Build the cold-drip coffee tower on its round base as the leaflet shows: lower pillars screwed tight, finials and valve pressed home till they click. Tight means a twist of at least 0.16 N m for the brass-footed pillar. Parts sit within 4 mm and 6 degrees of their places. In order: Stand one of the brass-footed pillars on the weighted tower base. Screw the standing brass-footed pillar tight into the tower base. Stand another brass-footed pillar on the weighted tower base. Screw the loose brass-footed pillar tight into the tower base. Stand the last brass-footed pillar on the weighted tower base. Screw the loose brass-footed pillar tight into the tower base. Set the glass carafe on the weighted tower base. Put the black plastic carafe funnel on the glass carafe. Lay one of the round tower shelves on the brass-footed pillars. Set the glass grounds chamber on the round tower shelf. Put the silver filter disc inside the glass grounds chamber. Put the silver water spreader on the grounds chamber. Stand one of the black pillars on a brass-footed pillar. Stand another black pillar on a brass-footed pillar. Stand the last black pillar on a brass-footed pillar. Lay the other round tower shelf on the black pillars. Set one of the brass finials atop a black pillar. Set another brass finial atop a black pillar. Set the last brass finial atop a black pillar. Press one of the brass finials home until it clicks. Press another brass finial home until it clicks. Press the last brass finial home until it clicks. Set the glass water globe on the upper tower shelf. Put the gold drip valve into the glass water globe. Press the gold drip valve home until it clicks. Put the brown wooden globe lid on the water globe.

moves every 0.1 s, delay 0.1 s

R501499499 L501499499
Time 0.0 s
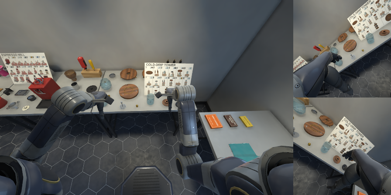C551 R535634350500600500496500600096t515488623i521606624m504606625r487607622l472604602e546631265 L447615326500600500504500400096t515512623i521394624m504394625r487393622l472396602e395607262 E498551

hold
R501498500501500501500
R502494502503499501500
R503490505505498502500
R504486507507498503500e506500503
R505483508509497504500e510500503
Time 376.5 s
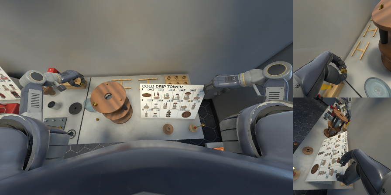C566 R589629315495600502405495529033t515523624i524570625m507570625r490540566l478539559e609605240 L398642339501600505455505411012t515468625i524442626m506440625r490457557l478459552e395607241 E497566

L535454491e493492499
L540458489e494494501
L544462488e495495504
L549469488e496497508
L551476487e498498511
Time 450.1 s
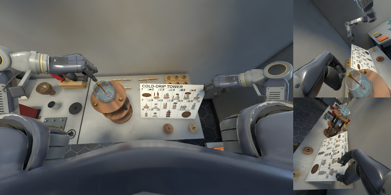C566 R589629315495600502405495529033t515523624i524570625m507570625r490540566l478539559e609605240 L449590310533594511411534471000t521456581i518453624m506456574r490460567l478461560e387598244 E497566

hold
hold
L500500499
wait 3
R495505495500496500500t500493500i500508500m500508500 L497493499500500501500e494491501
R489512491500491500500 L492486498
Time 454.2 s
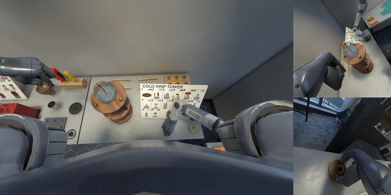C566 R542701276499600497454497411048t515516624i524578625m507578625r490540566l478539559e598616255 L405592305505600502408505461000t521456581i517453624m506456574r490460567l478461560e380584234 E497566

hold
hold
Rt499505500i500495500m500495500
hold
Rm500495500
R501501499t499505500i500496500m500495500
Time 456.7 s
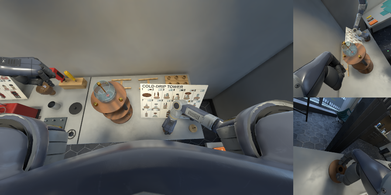C566 R542701276499600498454498411026t515522624i524563625m506564626r490540560l479541554e598616256 L405592305505600502408505461000t521456581i517453624m506456574r490460567l478461560e380584234 E497566

R500472499
R500459500r500501498l500501498
R498449500e513490495 L501499498
R496442500500501500500e510491496
R494439502500502500500e508493500
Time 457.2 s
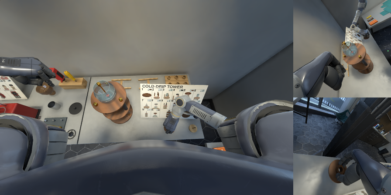C566 R541681276499600498454498411026t515522624i524563625m506563625r490541557l478541551e604610254 L405592305505600502408505461000t521456581i517453624m506456574r490460567l478461560e380584234 E497566

R492438503500503500500r499501499e503497504
R489438504500503500500e504494516
R486439504499504500500e508487531
R483440505499504500500r500502499e507482543
R479441507500505500500e503480549
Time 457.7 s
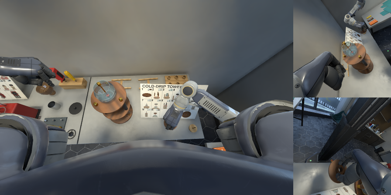C566 R535647279499600498449497414026t515522624i524563625m506563625r490542556l478541551e608604265 L405592305505600502408505461000t521456581i517453624m506456574r490460567l478461560e380584234 E497566

R475442508500506500500e493485550
R471444509500507500500e483489551
R467447510500508501500e477487553
R464449511500509501500e474480555
R461452513500510501500e471474553
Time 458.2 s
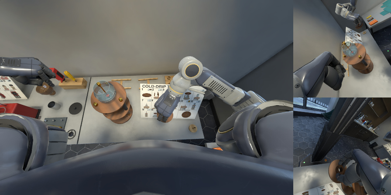C566 R522620284499600498440498420026t515522624i524563625m506563625r490543556l478541551e602598288 L405592305505600502408505461000t521456581i517453624m506456574r490460567l478461560e380584234 E497566

R458454515500510501500
R454458516499511501500
R451462516499513501500
R449466517500513501500
R447470518500513501500
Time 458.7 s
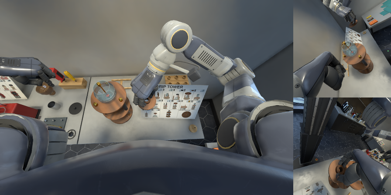C566 R496594293499600498424498435026t515522624i524563625m506563625r490543556l478541551e579579316 L406592305505600502408505461000t521456581i517453624m506456574r490460567l478461560e380584233 E497566

R445475519500514501500
R443480520500514501500
R443486520501514501500
R444491519501515501500
R451497517501513501500e465484503
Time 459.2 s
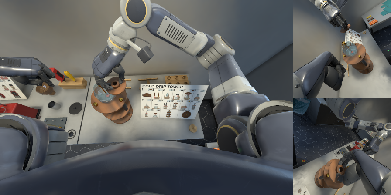C566 R465584304499600499410498456026t515522624i524563625m506563625r490543556l478541551e554567324 L406592305505600502408505461000t521456581i517453624m506456574r490460567l478461560e380584233 E497566

R461503514501510501500
R474509510501507501500
R487514505500504501500
R496513501500502501500
hold
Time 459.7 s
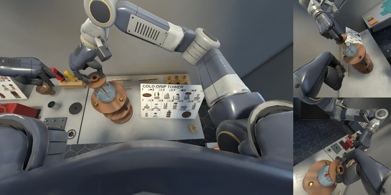C566 R450587309498600499405498469026t515522624i524563625m506563625r490543556l478541551e546565324 L406592305505600502408505461000t521456581i517453624m506456574r490460567l478461560e381584234 E497566

R501501499
hold
hold
R501501498502500500500
R502502498503500499500
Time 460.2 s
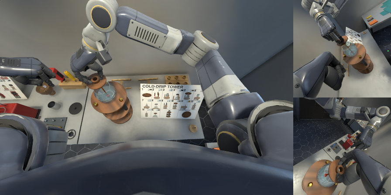C566 R449589309498600499405498469026t515522624i524563625m506563625r490543556l478541551e546566323 L406592305505600502408505461000t521456581i517453624m506456574r490460567l478461560e381584234 E497566

R502504498
R502505498
R501506498
R501505499
R501504499
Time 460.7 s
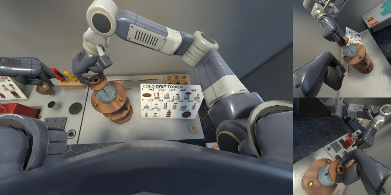C566 R449592309499600502405499469026t515522624i524563625m506563625r490543556l478541551e546568323 L406592305505600502408505461000t521456581i517453624m506456574r490460567l478461560e381584234 E497566

R502502499
hold
hold
hold
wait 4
R502502498
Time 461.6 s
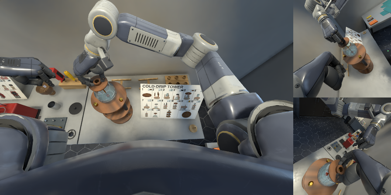C566 R449593309499600502405499469026t515522624i524563625m506563625r490543556l478541551e547568323 L406592305505600502408505461000t521456581i517453624m506456574r490460567l478461560e381584233 E497566

R502506498
R501510499
R501512499e501505499
R501513499e501505499
R502512499e502505499
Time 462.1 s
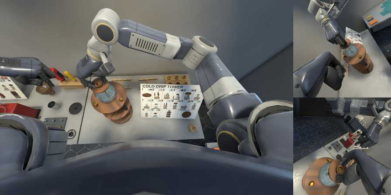C566 R449598309499600502405499469026t515522624i524563625m506563625r490543556l478541551e547571323 L406592305505600502408505461000t521456581i517453624m506456574r490460567l478461560e381584233 E497566

R502509499
R501506499
R501503499
hold
hold
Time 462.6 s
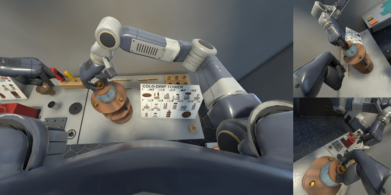C566 R449602309499600502405499469028t515521624i524563625m506564626r490543556l478541551e548573322 L406592305505600502408505461000t521456581i517453624m506456574r490460567l478461560e381584233 E497566

Rt499505499i499498500m500496498
Rt500502500i500499500m500499500
Rt500499500i500501500m500501500
Rt500498500i500502500m500502500
Rt500497500i500504500m500504500
Rt500496500i500505500m500505500
Rt500493500i500512500m500513500r500498504l500500503
Rt500496500m500511500l500499503
Rt500499500r500498507l501498506
Ri500503500l500499504
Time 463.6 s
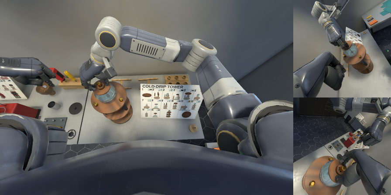C566 R449602309499600502405499469047t515515624i524576625m506577626r490541559l478541554e548573322 L406592305505600502408505461000t521456581i517453624m506456574r490460567l478461560e381584233 E497566

Rr500500503l500500503
Rr500500502l500500502
Rr500500502
Rr500500502
Rr500500502l501500501
R501498498t500496500i500505500m500504500
R501490498t500487500i500513500m500512500r500499501
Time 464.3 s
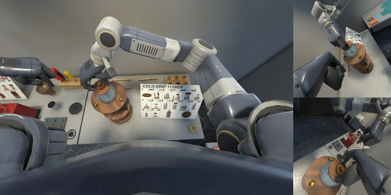C566 R449601309499600502405499469048t515515624i524578625m506579626r490541566l479540559e548572322 L406592305505600502408505461000t521456581i517453624m506456574r490460567l478461560e381584233 E497566

R502480499t500484500i500516500m500516500l500499501
R502471499
R502467499
R505471499e499481503
R510478499500501500500e504487502
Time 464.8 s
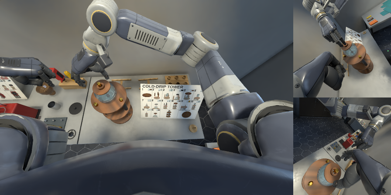C566 R450587309499600502405499469080t515500624i524594625m506594626r490540566l479539560e547565324 L406592305505600502408505461000t521456581i517453624m506456574r490460567l478461560e381584234 E497566

R524487500500503500500e519496502
R538495500500505500500
R551500501499506500500
R558502501499507501500e553514492
R561504501499507500500e557514487
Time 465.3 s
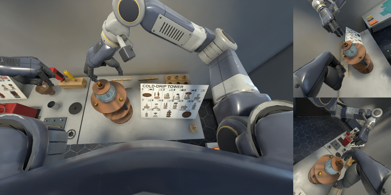C566 R468584310498600501403499477080t515499624i524594625m506595626r490540566l479539560e560565324 L406591305505600502408505461000t521456581i517453624m506456574r490460567l478461560e381583234 E497566

R561506501500507500500e557517481
R561508501500507500500e555519475
R561508501499507500500e553520468
R561508501499508500500e550521462
R561508501499508500500e546522456
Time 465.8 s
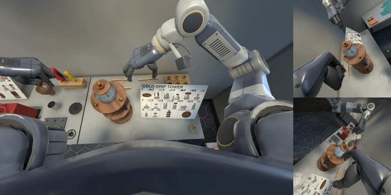C566 R504588311497600501400497493080t515499624i524594625m506595626r490540566l479539560e596578307 L405592305505600502408505461000t521456581i517453624m506456574r490460567l478461560e380584233 E497566

R561509501500507500500e540522451
R561510501500507500500e534522447
R561511501499507500500e527522446
R561511501499507500500e520520446
R561511502499507499500e513518448
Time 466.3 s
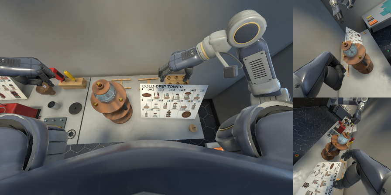C566 R536594313495600501400495507080t515499624i524594625m506595626r490540566l479539560e614590278 L405591305505600502408505461000t521456581i517453624m506456574r490460567l478461560e380584234 E497566

R561511502500507499500e509513451
R560512502500507500500e511502450
R560514502499507500500e509500455
R560514502499507500500e502503464
R558515501500507500500e498505471
